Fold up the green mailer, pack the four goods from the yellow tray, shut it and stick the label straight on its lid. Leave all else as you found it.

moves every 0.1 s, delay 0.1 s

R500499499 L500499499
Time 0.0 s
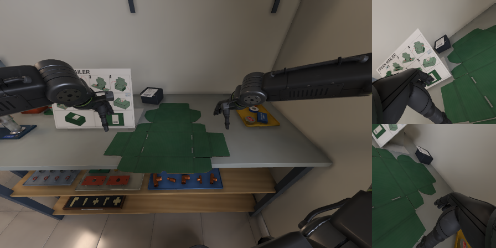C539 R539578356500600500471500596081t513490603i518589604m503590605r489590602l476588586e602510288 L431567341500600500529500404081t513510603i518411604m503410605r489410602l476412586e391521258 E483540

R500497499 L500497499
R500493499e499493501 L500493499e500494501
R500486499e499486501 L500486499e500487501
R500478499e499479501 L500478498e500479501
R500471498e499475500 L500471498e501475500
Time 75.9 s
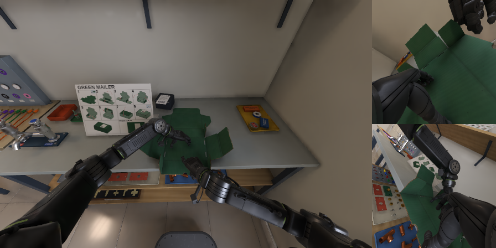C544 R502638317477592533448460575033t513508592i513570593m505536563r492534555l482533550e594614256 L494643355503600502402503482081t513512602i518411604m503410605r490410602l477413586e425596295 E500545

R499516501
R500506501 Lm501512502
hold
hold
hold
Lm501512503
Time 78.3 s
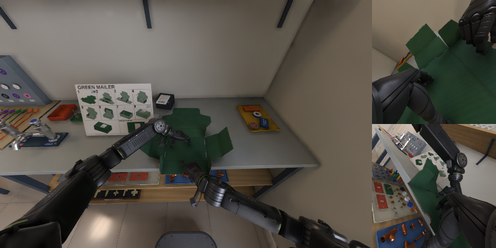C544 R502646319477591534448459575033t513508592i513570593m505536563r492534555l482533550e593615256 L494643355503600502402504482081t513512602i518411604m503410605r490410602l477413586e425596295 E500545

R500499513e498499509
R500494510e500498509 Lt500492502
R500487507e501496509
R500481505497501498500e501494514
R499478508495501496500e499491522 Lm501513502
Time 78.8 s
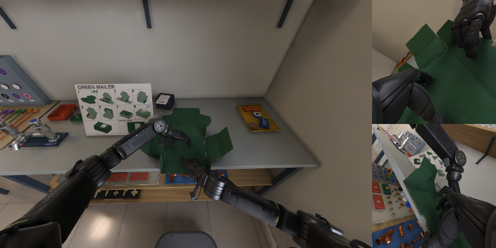C544 R502643323477592533448460575034t513507592i513570593m505536563r492534555l482533550e593614260 L494643355503600502402504482081t513512602i518411604m503410605r490410602l477413586e425596295 E500545

R498475513490500493500e495488534
R498473520487500491500t499502500e491484543
R498473526487499491500e489482545 Lt500491502
R499476530489499493500t498503499e488482541
R499482533t497504499e490484533
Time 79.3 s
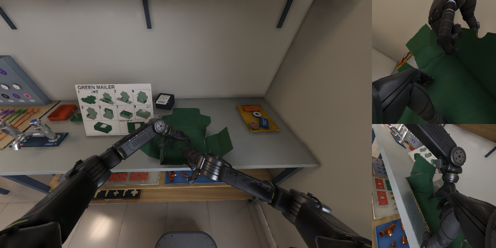C544 R502633330487597519445477580035t514506593i513570593m505536563r492534555l482533550e590608276 L494643355503600502402504482081t513512602i518411604m503410605r490410602l477413586e425596295 E500545

R499488533
R500494524t497504499 Lm502513502
R500497514t498504498
hold
hold
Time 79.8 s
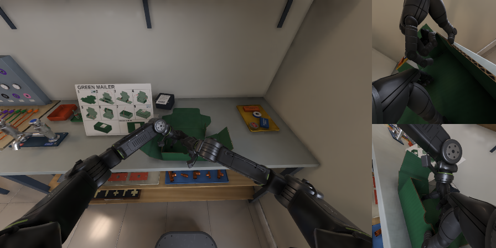C544 R502630338488598516444480581032t513508592i513570593m505536563r492534555l482533550e587605282 L494643355503600502402504482081t513512602i518411604m503410605r490410602l477413586e425596295 E500545

Lt499492502
hold
Rt498501499
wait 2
R499500500
R500496490
R500491480
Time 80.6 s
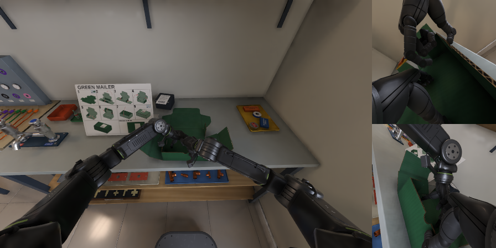C544 R502629338488598516444480581032t513509591i513570593m505536563r492534555l482533550e588605282 L494643355503600502402504482081t513512602i518411604m504411605r490410602l477413586e425596294 E500545

R501482475t499501500 Lt499493501
R505475478499498499500
R518469495498494498500
R532466512497489498500t501499501
R542464525497485498500 Lm501513502
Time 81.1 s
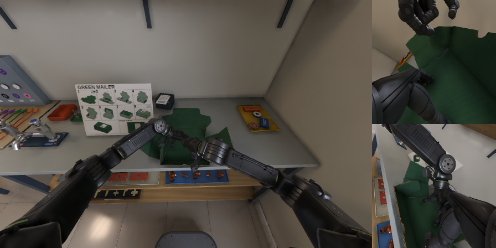C544 R507619332489598514439482577032t512509591i513570593m505536563r492534555l482533550e594600282 L494643355503600502402504482081t513512602i518411604m504410605r490410602l477413586e425596295 E500545

R545464531498483498500
R540468537500482497500
R534475544502482497500
R525484552505481496500
R519492558507480495500
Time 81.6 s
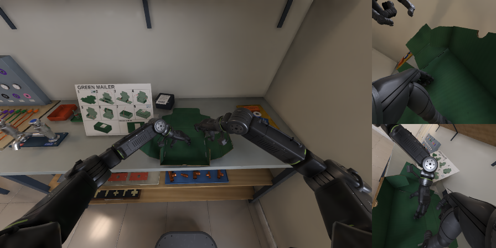C544 R524607349490599512420485559032t513508592i513570593m505536563r492534555l482533550e603585286 L494643355503600502402504482081t513512602i518411604m503410605r490410602l477413586e425596294 E500545

R513497563509479494500
R511499565510479494500
R510500566511479494500
R510501562511480494500
R506502543508486495500
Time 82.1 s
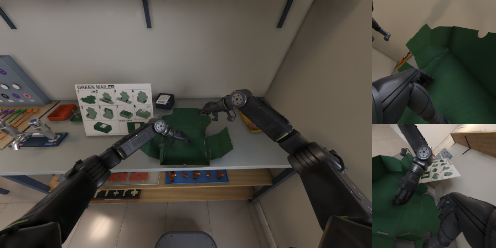C544 R529605376493597523405486529032t513508592i513570593m505536563r492534555l482533550e591579299 L494643355503600502402504482081t513512602i518411604m503410605r490410602l477413586e425596294 E500545

R502502522
Lt498493501
hold
hold
hold
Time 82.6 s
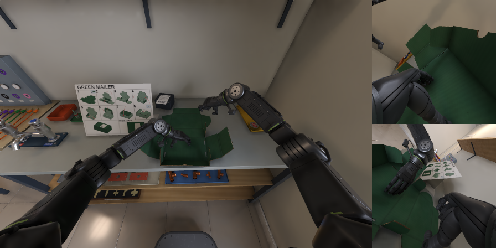C544 R530606382494596526403487523032t513508592i513570593m505536563r492534555l482533550e586578302 L494643355503600502402504482081t513512602i518411604m503410605r490410602l477413586e425596294 E500545

hold
hold
R499501500
R499501499
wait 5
Rt500498503i501503504m500500504 Lt498492502
Rt502493509i502509510m499505520
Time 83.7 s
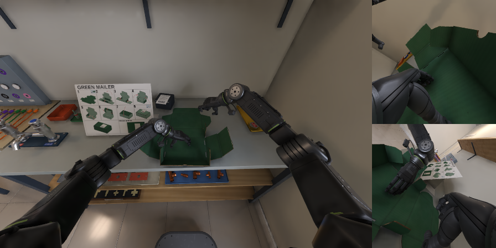C544 R530606381494596526403487523033t513508593i513571594m505536563r492534555l482533550e587578302 L494643355503600502402504482081t513512602i518411604m503410605r490410602l477413586e425596294 E500545

Rt501487511i504515511m499525537
Rt500485508i506512507m500545536
Rt501488503i505508502m501544522
Rt499494500i503503500m501531506
Rm501515500
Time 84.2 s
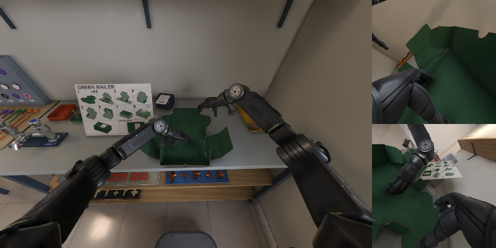C544 R530606381494596526403487523081t514490604i519589604m505583606r492534555l482533550e587578302 L494643355503600502402504482081t513512602i518411604m503411605r490410602l477413586e425596294 E500545

Lt498492501
hold
Lt498493501
Lm501512503
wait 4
Lm501512502
hold
hold
hold
R499511501t500509501i500495501m500495500 Lm501512501
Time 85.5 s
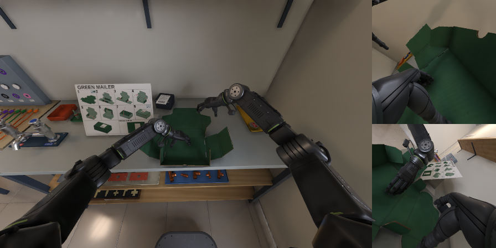C544 R530606382494596526403487523081t513490603i519589604m506590605r492534555l482533550e587578302 L494643355504600502402504482081t513512602i518411604m503410606r490410602l477413586e425596294 E500545

R499521501 Lt497493501
R499529501i500494501m500495500
R499530500t500505500i501495500m500495500
R499529500t500505500i501495500m500495500
R499528500t500505500i500496500m500495500
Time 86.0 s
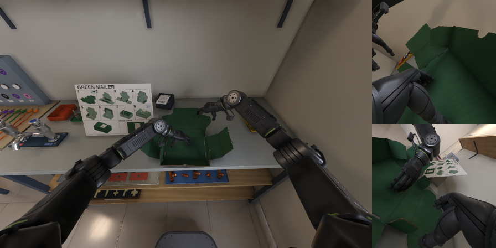C544 R530616382494596526403487523067t513501604i520580606m505582605r492534555l482533550e585583300 L494643355503600502402503482081t513512602i518411604m503410605r490410602l477413586e425596294 E500545

R499525501t500506500i500496500m500495500
R499522501t500506500i500496500m500495500
R500520501t500505500i500496500m500495500 Lm501513502
R499520500t500505500i500496500m500495500
R499520500t500504500i500496500m500495500
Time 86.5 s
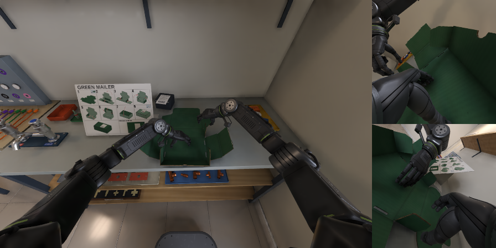C544 R530626382494596526404487523053t513509604i520574606m505574605r492534555l482533550e583586299 L494643355503600502402503482081t513512602i518411604m503410605r490410602l477413586e425596294 E500545

R499518500t500504500i500496500m500495500
R500513500t500504500i500496500m500495500
Ri500496500m500495500
Rt500503500i500495500m500495500 Lm501513503
Rt500503500i500495500m500495500
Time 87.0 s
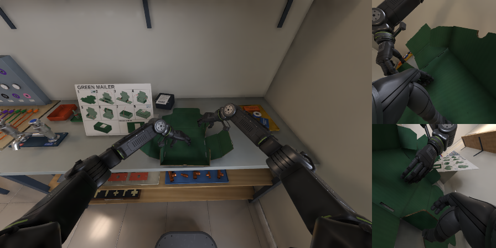C544 R530631382494596526403487523041t513514604i520568606m505567605r492534555l482533550e582588299 L494643355503600502402503482081t513512602i518411604m503410605r490410602l477413586e425596294 E500545

Rt500504500i500495500m500495500
Ri500495500m500495500 Lt497492501
Rt500504500i500495500m500495500
Rt500504500i500494500m500495500
Rt500504500i500494500m500495500
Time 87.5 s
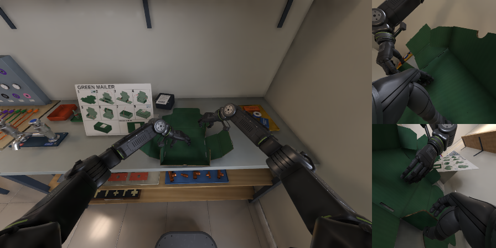C544 R530631382494596526403487523028t513519605i520560606m505559605r492534555l482533550e582588299 L494643355503600502402504482081t513512602i518411604m503410605r490410602l477413586e425596294 E500545

Rt500504500i500494500m500495500
Rt500504500i500494500m500495500
Rt500504500i500494500m500495500 Lt497492502
R499501501t500504500i500494500m500495500
Rt500505500i500494500m500495500
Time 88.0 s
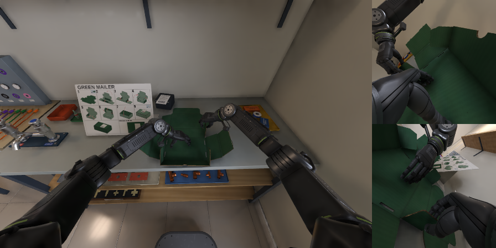C544 R530631382494596526403487523014t513525605i520550606m505551605r492534555l482533550e582588299 L494643355504600502402504482081t513512602i518411604m503410605r490410602l477413586e425596294 E500545

Rt500505500i500494500m500495500 Lm502513502
Rt499505500i500494500m500495500
Rt499505500i500495500m500495500
Rt500505500m500495500 Lt497491502
Rt500504499i499497499m500498499
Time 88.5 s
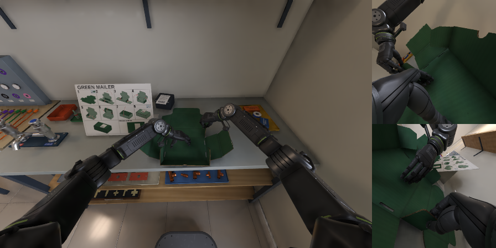C544 R530631382494596526403487523001t512530605i520542606m506545606r492534555l482533550e582588299 L494643355504600502402504482081t513512602i518411604m503411605r490410602l477413586e425596294 E500545

Rt501509496i499495498m499496497r500500498l500500499
Rt502514494i498493497m499494495l501500498 Lt497492501m501512501
Rt502515494m499493496r500500497
Ri498494497l501500498
Rm500493497r500500498l501500498
Rr500500498 Lt497493501
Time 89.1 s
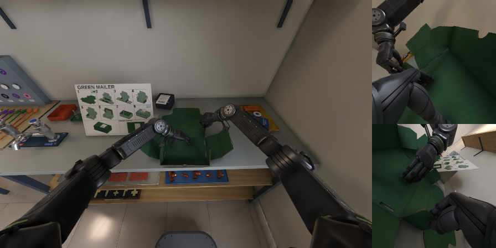C544 R530631382494596526403487523000t512532604i520541605m505545605r492534552l483533547e582588299 L494643355503600502402503482081t513512602i518411604m503410605r490410602l477413586e425596294 E500545

Rr500500498l500500498
hold
Rr500500498l500500498
R499499500 Lm502513502
hold
Rr500501498l500501499
Lm501513503
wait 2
R500498499500499500500
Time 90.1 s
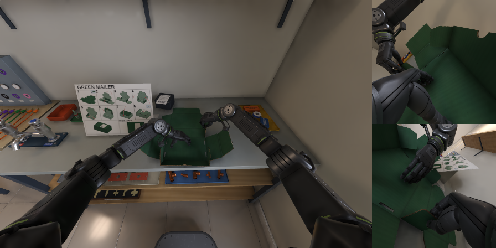C544 R530631382494596526403487523000t512531604i520541605m506544605r492534548l482534543e582588299 L494643355503600502402504482081t513512602i518411604m503410605r490410602l477413586e425596294 E500545

R500495494498498500500i498494498m499493496r499501499l500501499e505495501
R499491488495496500500
R498490482493495499500
R498491479493494499500 Lm501512502
R498492478493494499500 Lt496493501
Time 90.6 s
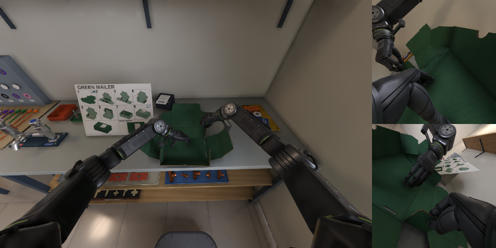C544 R529629377493597521402489519000t512531604i520541605m506544605r491535547l482535543e585587298 L494643355504600502402504482081t513512602i518411604m504410605r490410602l477413586e424596294 E500545

R499495477493494499500t505515495i498493497m499494497r500501500
R499498476492494499500
R498501476492494499500
R498504476492494500500
R498508477492494500500
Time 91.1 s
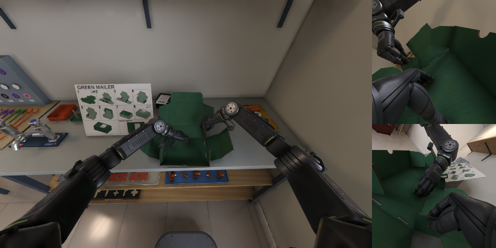C544 R529627368493599511401492512000t511532604i520542605m505543604r491536547l482535543e588587296 L494643355504600502402504482081t513512602i518411604m504410605r490410602l477413586e424596294 E500545

R498510480492494500500 Lm500512502
R498511482493495500500
R498512485495496500500t507515494i497491496m499496498 Lm500512502
R499512487
R499511489497498500500 Lm499512502
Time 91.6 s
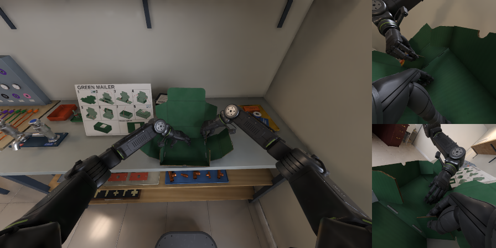C544 R529631360492600502400492505000t511532604i521542606m505543604r491536547l482535542e589589295 L494643355504600502402504482081t513512602i518411604m504410605r490410602l477413586e425596294 E500545

R499510491
R499510494m500497500
R499509496
R500509498
R500509499t505514495i496489495m500496498
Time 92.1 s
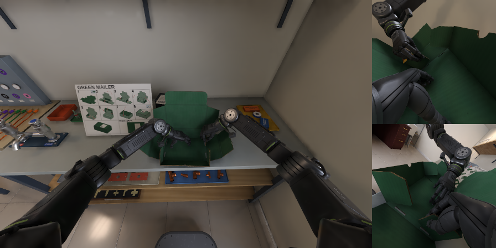C544 R528634357492600500400492504000t513532604i521543606m505543605r491536547l482535542e589590294 L494643355504600502402504483081t512512602i518411604m503410605r490410602l477413586e425596294 E500545

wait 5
Lt498493501
Lm501512502
hold
hold
Rt503514495m500497498
hold
hold
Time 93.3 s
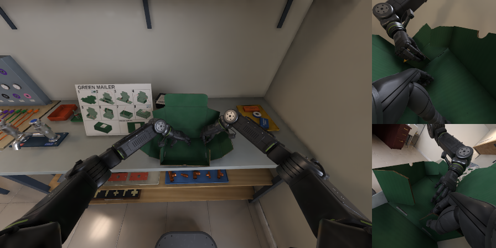C544 R528635357492600500400492504000t513532604i519543606m505543604r491536547l482535542e589591294 L494643355504600502402504482081t512512602i518411604m503411605r490410602l477413586e425596295 E500545

Lt499493502
hold
R500505501
R500507499
Rt502513495m500497499 Lt499492502
R500507499
Lt499493501
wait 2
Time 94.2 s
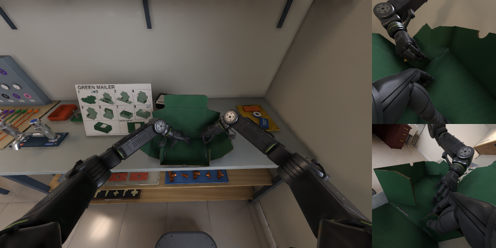C544 R528635357492600501400492504000t512532604i519543606m505543605r491536546l482535542e589591294 L494643355503600502402504482081t512512602i518411604m503410605r490410602l477413586e425596295 E500545

hold
hold
hold
hold
Lt499494501
hold
hold
hold
Lt500494501
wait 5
Rt503516494i497487495 L497499499499501500500
Rt503518493i497486494m499495498 L496485500
R501507501t503519492 L495468500t500495501
R501507500i498486493 L495454499500499499500t500501501m500500499
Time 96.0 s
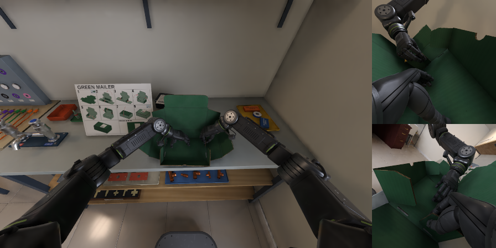C544 R528635356492600501400492504000t513532604i519542606m505542605r491537546l482535542e590591292 L493639354503600501401503483078t512506603i518411604m504421607r490410602l477413586e423595294 E500545

Rm500496498 L491445495500495498500t500503501m500491499
R501507499499501500500 L487445492501492496500m500490498
L482456485506498491500t501502500m500493499
L479472476512507486500
L476488468517514482500
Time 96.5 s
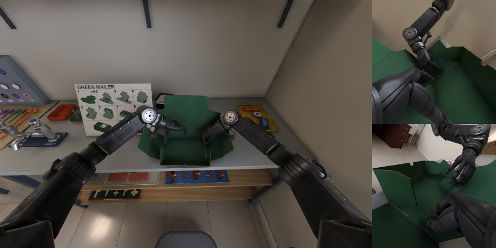C544 R528636356493600501400492504000t512532604i518542605m505542605r491537546l482535542e590591292 L488619350512599508403514481081t513510603i518411604m504411605r490410602l477413586e411591290 E500545

L475497464520518480500m500499500
L474502462521520480500
L475503464520519480500
L483503474514514486500
hold
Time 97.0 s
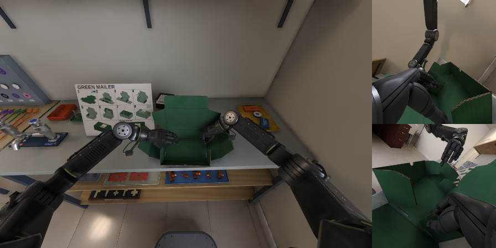C544 R529636356493600501400493504000t512532604i518543605m505542605r491536546l482535542e590591293 L479618336543586528410541514081t513510603i518411604m504410605r490410602l477413586e397597270 E500545

hold
hold
hold
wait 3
L501501501
Rt502519492
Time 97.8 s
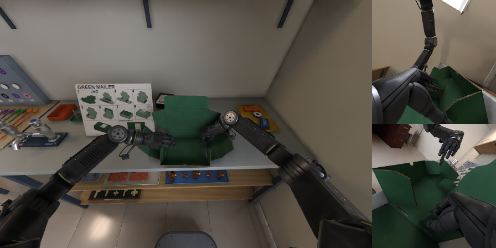C544 R528636356493600501400493504000t512532604i518543605m505542605r491536546l482535542e590591293 L478618335546584528411542517081t513510603i518411604m504410605r490410602l477413586e397597269 E500545

L501501501
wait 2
Lt510501500i500504502
hold
Lt510501500i500502501
Lt509501499i500498499
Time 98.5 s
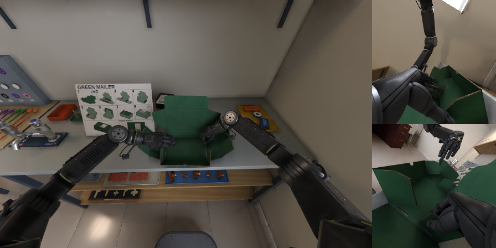C544 R528636356493600501400493504000t512532604i518543605m505542605r491536546l482535542e590591293 L478618335546584528411542517081t522511603i518414605m504410605r490410602l477413586e397598269 E500545

Lt509501499i500497499
Lt509500499i500497499
Lt509500498
Lt509500498
Lt508500498
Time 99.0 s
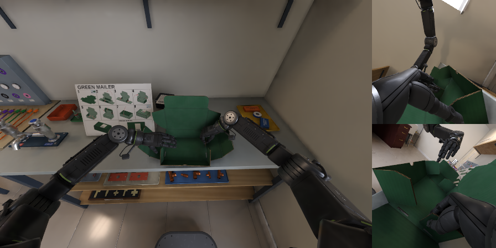C544 R528636356493600501400493504000t512532604i518543605m505542605r491536546l482535542e590591293 L478618335546584528411542517081t535512601i518411604m504410605r490410602l477413586e397598269 E500545

Rt501518493
Lt506500498
Lt506500498
Lt506500498
Lt505500498
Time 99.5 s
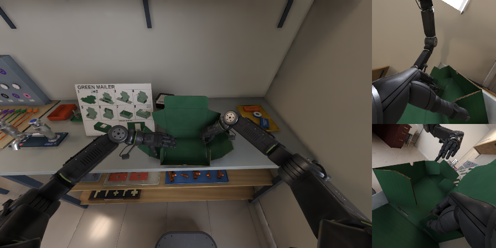C544 R528636356493600501400493504000t512532604i518542605m505542605r491536546l482535542e590591293 L478618335546584528411542517081t546512598i518411604m504410605r490410602l477413586e397598269 E500545

L501508500t506499498
L501522500t507499497
L501535500t506499498
L501541501t507499497
L502539501
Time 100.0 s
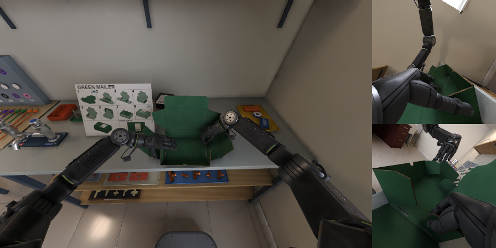C544 R528636356493600501400493504000t512532604i518542605m505542605r491536546l482535542e590591293 L478626336546584528411543517081t555511595i518411604m504410605r490410602l477413586e400601267 E500545

L501533502t507499496
L501526502t508499496
L501518503
L501511502t505499497
Lt505498497
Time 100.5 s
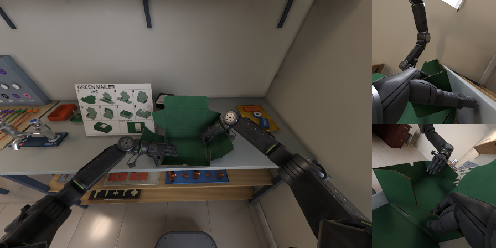C544 R528636356493600501400493504000t512532604i518542605m505542605r491536546l482535542e590591293 L478638337546584528411542517081t565509589i518411604m504410605r490410602l477413586e403605267 E500545

hold
Lt504499497
Lt504499497
hold
L501506499499499498500t502500499
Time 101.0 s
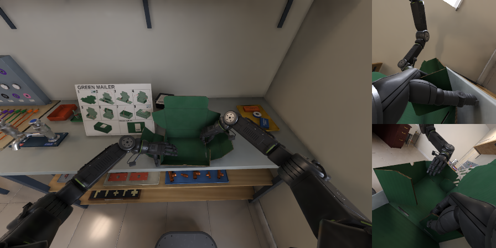C544 R528636356493600501400493504000t512532604i518542605m505542605r491536546l482535542e590591293 L478638337544586527410541517081t568507587i518411604m504410605r490410602l477413586e403604268 E500545

L502506503489499498500t501500499
L502507507479499498500t501500499
L503507511475500498500t503500498
L503506513478500499500t501500499
L503506514486500499500t502500499
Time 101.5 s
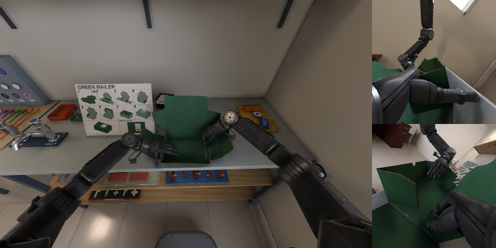C544 R528636356493600501400493504000t512532604i518542605m505542605r491536546l482535542e590591293 L479640339545589507411544507081t572507585i518411604m504410605r490410602l477413586e408604275 E500545

L503506515t503499497
L502506515t503499498
L502507516t504499497
L502508515
L502508514t504498496
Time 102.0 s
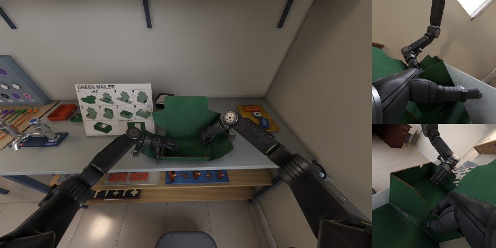C544 R528636356493600501400493504000t512532604i518542605m505542604r491536546l482535542e590591293 L479642345545589499411545503081t576506581i518411604m504410605r490410602l477413586e415603281 E500545

L502507509t505498495
L501504505t504499497
Rt501519492i498487494 Lt501500499
Lt501499499
Ri498488495 Lt503498497
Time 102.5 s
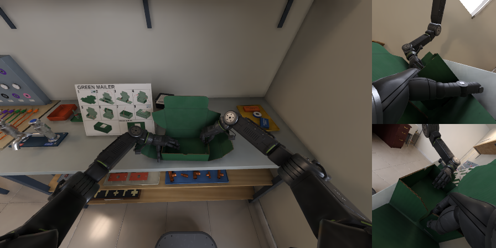C544 R528636356493600501400493504000t512532604i520542605m505542604r491536546l482535542e590591293 L480644348545589500411545503081t581504577i518411604m504410605r490410602l477413586e417603283 E500545

Ri497490496 Lt502499498
hold
Ri495493497m500497499 Lt501500499
R501505500 Lt502500498
R501503500i495491496 L500501500t502499498
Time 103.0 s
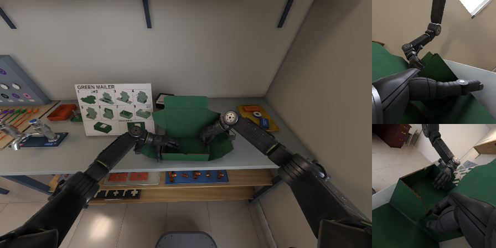C544 R528636356493600501400493504000t512532604i521543606m505542605r491537546l482535542e590591292 L480644348545589500411545503079t584503574i518411604m504410605r490410602l477413586e417603283 E500545

R501501500i496488495m499496498 L500502501t503498496
R501499500 L501504501t504498495
R501498500499500500500 L501505500
L500506498t501500499
Rt501519492i495490496m500497498 L499506498t502499498
